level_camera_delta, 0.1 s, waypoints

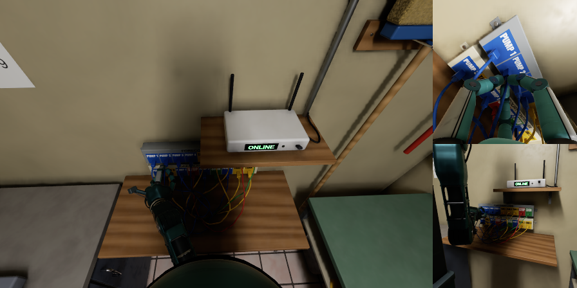R -210 622 434, -4 9 100, 87 -50 8, 8, tips 0 -11 152, 12 7 151, -10 6 152. Base. Camera 1678, 0 73 68, 100 0 0

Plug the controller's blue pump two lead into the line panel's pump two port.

R500501495500500500519t500489499i507505501m491506500 B499500501
